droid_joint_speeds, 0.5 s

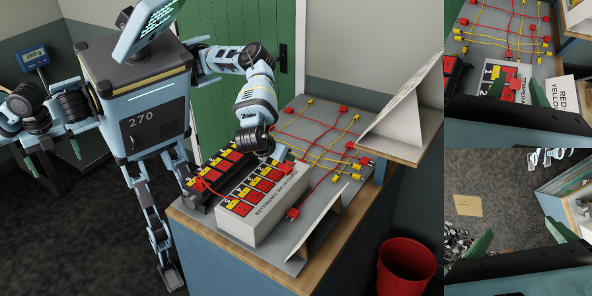R joints 138 77 -80 124 -63 115 -126, 321 -367 310, 0 0 -100, 0 100 0, 110. L joints 130 12 -125 68 98 -108 -31, 561 248 174, -17 67 -72, 97 24 0, 48. Torso joints 448. Base. Camera 1303 -342 936, -71 36 -60, 52 85 -11

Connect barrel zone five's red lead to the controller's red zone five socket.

[0.00, 0.00, 0.00, 0.00, 0.00, 0.00, 0.00, 0.00, -0.05, 0.00, 0.00, -0.01, -0.03, 0.03, 0.02, 0.57, 0.000, 0.000, 0.000, 0.000]
